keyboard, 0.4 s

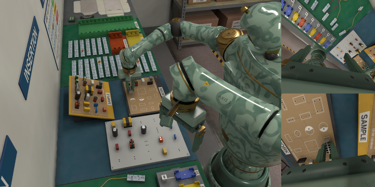R -61 900 1018, 0 100 0, -98 0 -20, 16. L 103 572 453, 0 100 0, -66 -1 75, 110. Base. Camera 931, -1 68 74, 100 1 0

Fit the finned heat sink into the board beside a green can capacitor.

R> r1 z10
